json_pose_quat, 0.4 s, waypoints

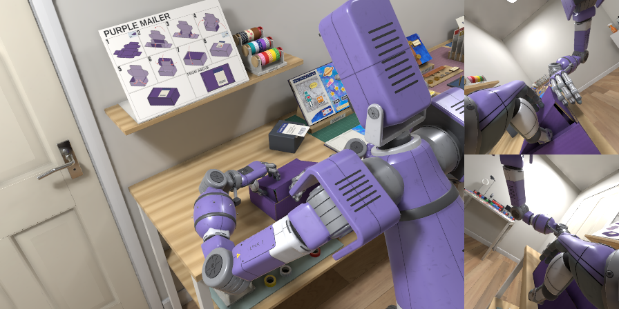R 393 0 863, 7 58 -81, 10 81 58, 63, tips 15 8 125, 21 86 126, 4 86 125, -13 86 122. L 479 75 905, 3 -55 -83, -4 83 -55, 46, tips 15 -18 125, 20 -79 126, 4 -79 125, -12 -74 122. Base. Camera -370 639 1736, 73 -38 -56, -53 -84 -12
{"right": {"position": [0.393, 0.000, 0.863], "rotation": [0.021, 0.057, 0.950, 0.305], "gripper": 0.063, "thumb": [0.015, 0.008, 0.125], "index": [0.021, 0.086, 0.126], "middle": [0.004, 0.086, 0.125], "ring": [-0.013, 0.086, 0.122]}, "left": {"position": [0.479, 0.075, 0.905], "rotation": [0.011, -0.022, 0.957, -0.288], "gripper": 0.046, "thumb": [0.015, -0.018, 0.125], "index": [0.020, -0.079, 0.126], "middle": [0.004, -0.079, 0.125], "ring": [-0.012, -0.074, 0.122]}, "base": [0.000, 0.000, 0.000]}

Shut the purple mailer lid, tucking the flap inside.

{"right": {"position": [0.393, 0.001, 0.863], "rotation": [0.020, 0.057, 0.950, 0.305], "index": [0.021, 0.085, 0.126]}, "left": {"position": [0.479, 0.074, 0.899], "rotation": [0.009, -0.027, 0.967, -0.254], "gripper": 0.052, "thumb": [0.015, -0.012, 0.124], "index": [0.021, -0.078, 0.126], "ring": [-0.013, -0.074, 0.122]}}
